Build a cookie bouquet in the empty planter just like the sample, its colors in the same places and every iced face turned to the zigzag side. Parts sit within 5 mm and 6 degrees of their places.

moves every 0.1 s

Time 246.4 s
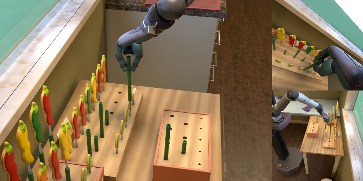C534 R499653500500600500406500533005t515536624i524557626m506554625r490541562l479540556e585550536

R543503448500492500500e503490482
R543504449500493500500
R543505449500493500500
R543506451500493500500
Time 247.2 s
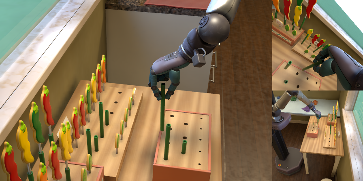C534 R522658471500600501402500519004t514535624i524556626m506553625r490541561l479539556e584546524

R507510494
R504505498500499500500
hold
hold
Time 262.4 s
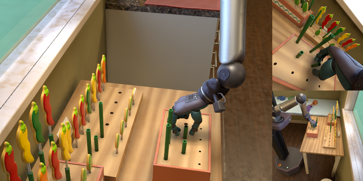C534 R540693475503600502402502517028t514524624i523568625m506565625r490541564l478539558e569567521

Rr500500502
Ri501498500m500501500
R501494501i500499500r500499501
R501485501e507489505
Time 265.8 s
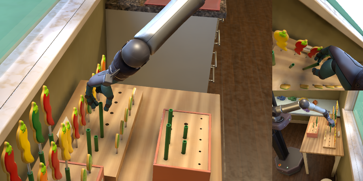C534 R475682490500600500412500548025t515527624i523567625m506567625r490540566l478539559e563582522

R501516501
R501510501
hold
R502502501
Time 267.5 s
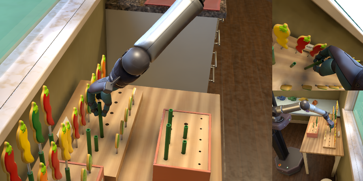C534 R475687490500600500412500548005t515535625i524557626m506553626r490540566l478539559e562585521

R501498501r500501498l501500498
R501489501t500506498i500498499m500499499r500500497
R502477501t500505499r500500497l500500498
R502462501
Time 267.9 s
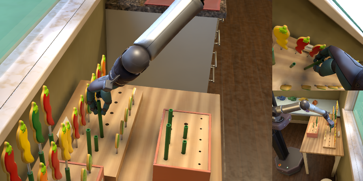C534 R475685490500600500412500547004t515537624i524558625m507553625r490540563l479539557e562583521

R503450501500498500500
R506440501500496500500
R511434500499493500500i499496499r500501499l500500499
R520434499500492500500
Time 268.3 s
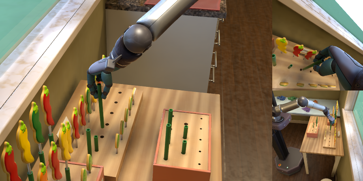C534 R476668490500600500410500544003t515537624i524558625m507553625r490540562l479539557e567572525

R531440499500491500500
R546458497500490500500
R559478497500490500500
R566497496500490500500
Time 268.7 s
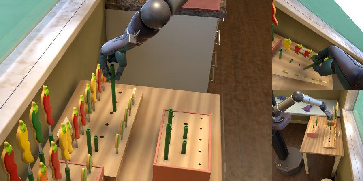C534 R488652489499600500406499535003t515537624i524558625m507553625r490541562l478539556e577557531

R570508496500490500500
R570514495500490499500
R570517496500491499500
R563516496499492499500
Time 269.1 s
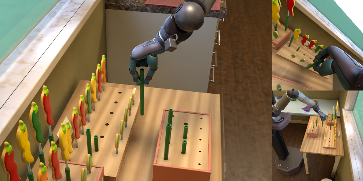C534 R510656487499600500403499524003t515537624i524558625m507553625r490541562l478539556e586547532

R554514497499493499500e514488504
R541510498500495499500e509493504
R529506499500496500500
R517503499
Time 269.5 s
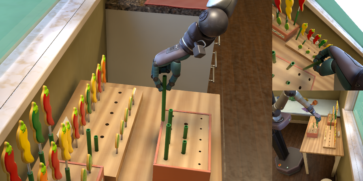C534 R525660486500600500402500518003t515537624i524557625m507553625r490541562l478539556e589544533

R509501500
hold
R502500501
hold
hold
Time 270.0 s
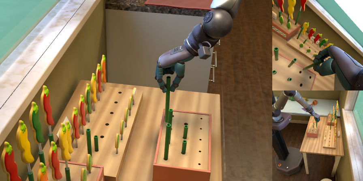C534 R527660486500600500401500517003t515537624i524557625m507553625r490541562l478539556e590544533

R506504499t502504499m499500500
R511509498
R512512498
R509513499m500499499
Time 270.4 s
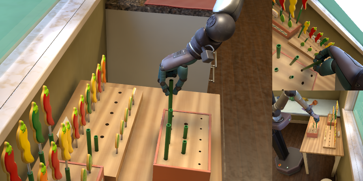C534 R529663485500600500401500517003t515537624i524558625m506553625r490541562l478539556e589545533

R505511499
R503509499
R502507500
R502506500
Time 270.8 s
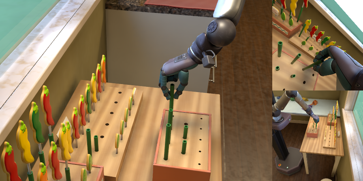C534 R530666485500600500401500517003t515537624i524558625m506552624r490541562l478539556e586547533

R501506501
R501506501
hold
hold
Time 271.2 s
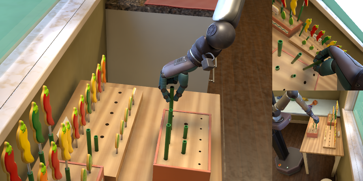C534 R530668485500600500401500517003t515537624i524558625m506552624r490541562l478539556e585548533

hold
R501500501
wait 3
R502506501
R503513501499500501500
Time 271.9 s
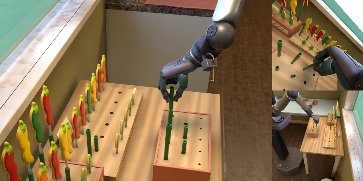C534 R530669485500600500401500517003t515537624i524558625m506552624r490541562l478539556e584549533

R503519502
R503519502498500501500
R502516502
R502512501
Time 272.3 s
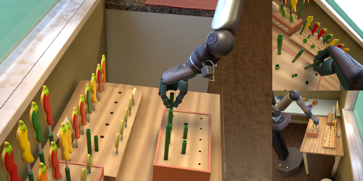C534 R530675485499600498401499517003t515537624i524558625m506552624r490541562l478539556e581554534

R502507501
hold
hold
hold
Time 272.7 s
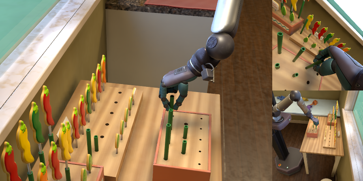C534 R530677485499600498401499517003t515537624i524558625m506552624r490541562l478539556e579555534

R501500501t501503499i499498499
Rt500501500i500499500
Rt500499500i500501500m500501500
Rt500497500i500503500m500504500
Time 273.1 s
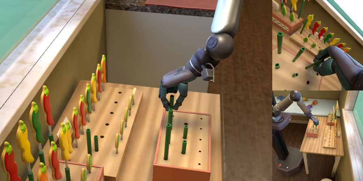C534 R530677486499600498401499517005t515536625i524559626m506553624r490541562l478539556e579555534

Rt500495500i500505500m500506500
Rt500490500i500510500m500513501r500500502l500500502
R501499500t500493500i500506500
Rr500500502
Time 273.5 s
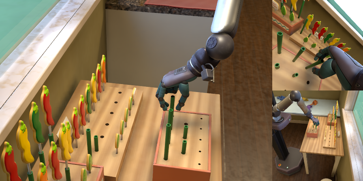C534 R530677486499600498401499517023t515528625i524567625m506564625r490541563l478539557e579555534

Rr500500502l501500502
hold
R501497501i499500500r500500502
R501489501
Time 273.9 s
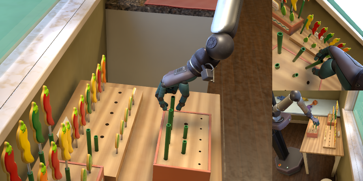C534 R530677485499600498401499517025t515527624i524567625m506566625r490541565l479539559e579555534

R501479501e513484500
R502465500e523474499
R501453500e532465497
R498443499500501500500e539461494
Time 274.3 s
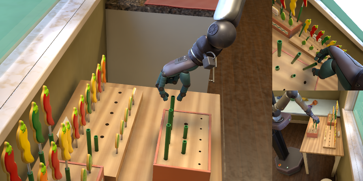C534 R530666486499600498402499517025t515527624i523567625m506566625r490541566l479539559e585548534

R493440498501503500500e539464492
R479453495501505500500
R465472492500507499500
R454499490500507499500
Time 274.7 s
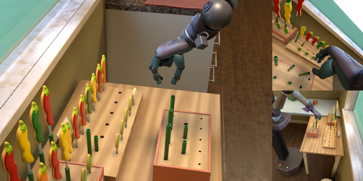C534 R522652484499600499403499523025t515527624i523567625m506566625r490541566l479539559e593540532

R450520490500508499500
R451535490500507500500
R451541490501508501500
R452544490501508501500
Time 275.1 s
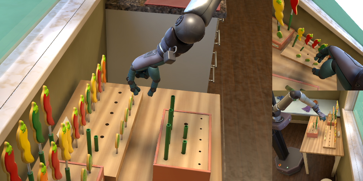C534 R508661481500600499405500530025t515527624i523567625m506566625r490541566l479539559e580552528

R452545490501508501500
R452545491501507500500
R452544491500507500500
R451544491500507500500
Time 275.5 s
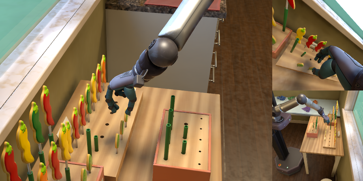C534 R490677478500600500408501538025t515527624i523567625m506566625r490541566l479539559e568569521

R452543490500507501500
R457539491501507501500
R464533493501506501500
R474525495500505501500
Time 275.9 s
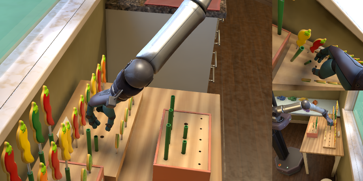C534 R476689475501600501411500545025t515527624i523567625m506566625r490541566l479539559e561587513

R482517497
R490509498
hold
R499500500
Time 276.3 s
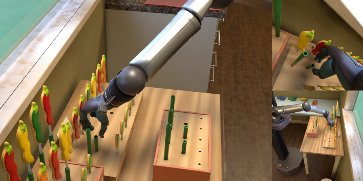C534 R472693474500600500412500547025t515527624i523567625m506566625r490541566l479539559e559595509

hold
hold
R501508501
R502516501
R502524501
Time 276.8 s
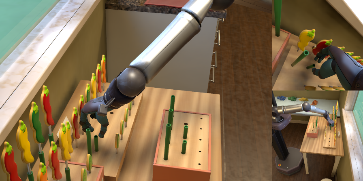C534 R472695474500600500412500547025t515527624i523567625m506566625r490541566l479539559e559596509

R501525501
R501521502500501500500
R501515501
hold
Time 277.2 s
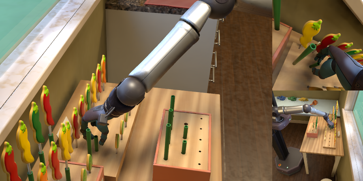C534 R472702474500600500412500547025t515527624i523567625m506566625r490541566l479539559e559602507

hold
hold
hold
Rt500505500i500495500m501495500
R502499501
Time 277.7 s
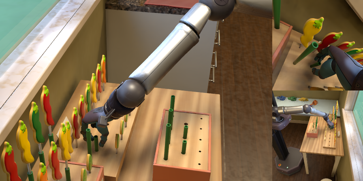C534 R472703474500600500412500547024t515527624i523567625m506566625r490541566l479539559e559603507

Rt500505500i500495500m500495500
Rt500505500i500495500m500495500
R501499501t500504500i500495500m500495500
Rt500505500i500494500m500495500
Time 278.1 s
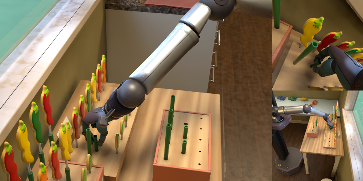C534 R472703474500600500412500547010t515534625i523559626m506558625r490541566l479539559e559603507

Rt500500499i500494500m500495500
Ri500494500m500495500
Rt500502499i500498499m500499500
Rt501507499i500498499m500500499r500500499l500500499
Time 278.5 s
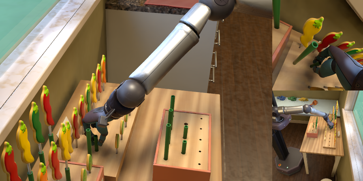C534 R472703474500600500412500547006t515533624i524555626m506553625r490541566l479539559e559603507

R502493500r500500497l500500498
R502484500i499498499l500500497
R501470501t501504499r500500497
R502457501500499500500i499496498
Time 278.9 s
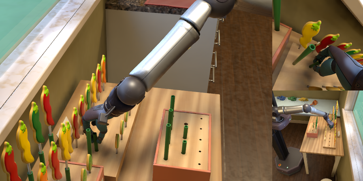C534 R472700474500600500412500547004t515536624i524556626m507554625r490541563l479539557e559600508

R504446503500498500500
R508438504500496500500
R516437507500494500500
R526440513500493500500
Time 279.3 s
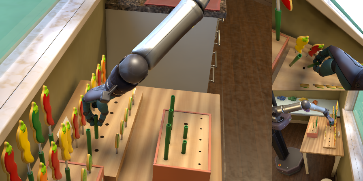C534 R474682475500600500410500544004t515536624i524556625m507554625r490541562l479539556e561586513

R538452519500493500500
R550468525500493500500
R558484528500493499500
R562495530500493499500
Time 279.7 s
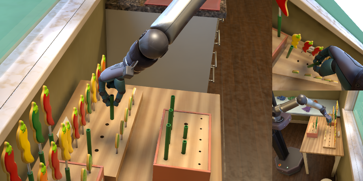C534 R488669482499600500407499537004t515536624i524556625m507554625r490541562l479539556e569568524

R563501530500493499500
R564504530500492499500
R566505527500492499500
R568505523500493499500
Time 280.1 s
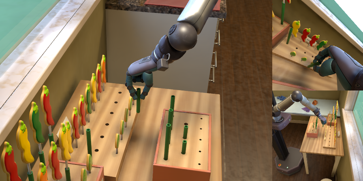C534 R505670490500600500405499530004t515536624i524556625m507554625r490541562l479539556e578556532

R569504516500493500500e524478517
R570503508500493500500e521481514
R565504501500493500500e515487511
R557507497500494499500e508494507
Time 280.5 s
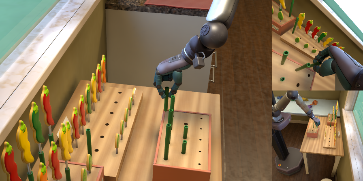C534 R529672494499600500402499522004t515536624i524556625m507554625r490541562l479539556e585550536

R543511495500495499500
R527513497
R515512498500498500500
hold
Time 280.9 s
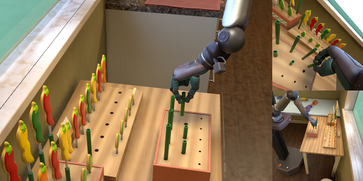C534 R540675492500600501402500517004t515536624i524556625m507554625r490541562l479539556e584551538

hold
hold
R501500501
hold
R502500501
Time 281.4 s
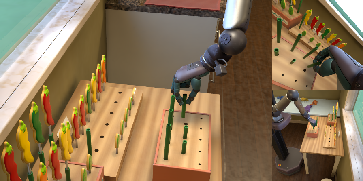C534 R540676492500600501401500517004t515536624i524556625m507554625r490541562l479539556e584552538

R506504500t502504499i499497499
R510509499
R511512499
R508513499
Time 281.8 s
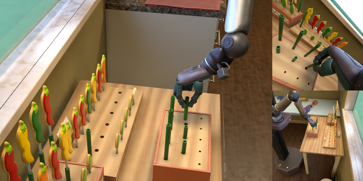C534 R543679492500600501401500517004t515536624i524556625m507554625r490541562l479539556e582554538

R505511500
R503509500
R502507501
R502506501
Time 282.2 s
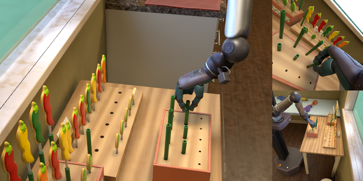C534 R543682492500600500401500517004t515536624i524556625m507554625r490541562l479539556e579557538

R501506501
R501506501
R501505501
hold
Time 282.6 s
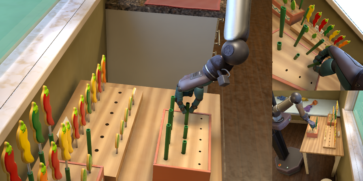C534 R543684492500600501401500517004t515536624i524556625m507554625r490541562l479539556e578559538

hold
R501499500
hold
hold
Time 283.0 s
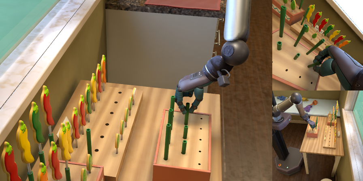C534 R543685492500600501401500517004t515536624i524556625m507554625r490541562l479539556e578560538

hold
hold
R501507501500500499500
R500514500500500498500
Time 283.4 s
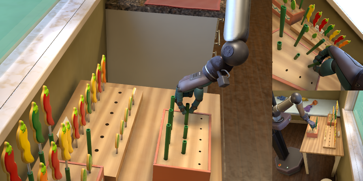C534 R543685492500600501401500517004t515536624i524556625m507554625r490541562l479539556e578560538

R500519500
R500519500500500498500e489518502
R501516501e491516503
R501512501e493514502
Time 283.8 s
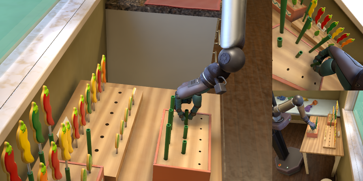C534 R543691492503600500401502517004t515536624i524556625m507554625r490541562l479539556e574565538

R501508501
hold
hold
hold
hold
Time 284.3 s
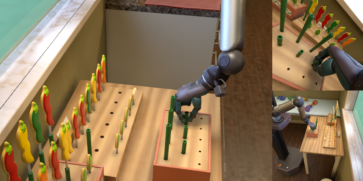C534 R543693492503600501401502517004t516536624i524556625m506554625r490541562l479539556e573567539

Rt500502500i499498500
Rt499500500i500499500
Rt500498500i500502500m500502500
Rt500496499i500504499m500505500
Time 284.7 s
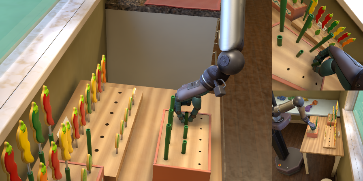C534 R543693492503600501401502517007t516534625i524557626m506555624r490541562l479539556e573567539

Rt500491500i501512500m500512501r500500501l500500501
Ri500510500r500500502l500500502
Rt500496500
Ri499501500m500503500r500500502l500500502
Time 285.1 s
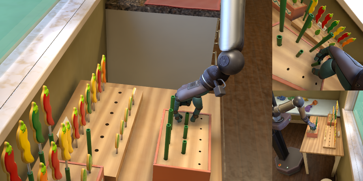C534 R543693492503600501401502517025t516527624i524567625m507566625r490541565l478539559e573568539

Rr500500502
R501499500
R501494500
R501484500
R501471500
